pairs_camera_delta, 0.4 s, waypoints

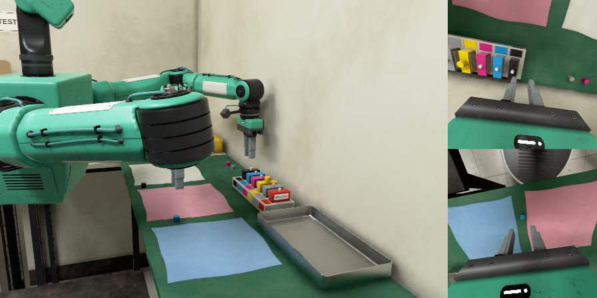R -118 82 942, -2 97 25, -34 -24 91, 34. L 86 15 1231, 2 97 25, -33 -23 91, 25. Base. Camera 428, 2 -97 -25

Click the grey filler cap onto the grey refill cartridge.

R: position x=+0 y=+0 z=+0 rotation rx=-0.1 ry=+0.0 rz=+0.0 | L: position x=-27 y=-22 z=+83 rotation rx=+0.9 ry=+0.2 rz=-0.8 grip=+3 | base forward=+0 left=+0 turn_left=+0.0
